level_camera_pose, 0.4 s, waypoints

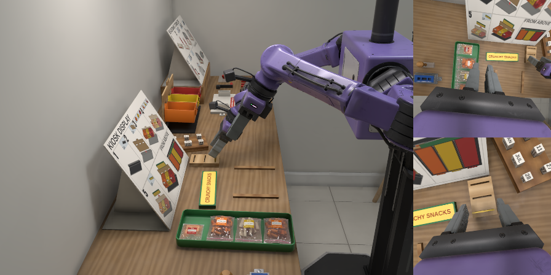R 6 667 1298, -54 84 4, 8 0 100, 65. L 56 452 970, -49 87 9, 19 0 98, 18. Base. Camera 725, -1 43 90, 100 3 0
R501667575446584504508500600065 L514613492451587509519500598018 B500500500

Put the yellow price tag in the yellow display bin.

R502669575446584504508500600065
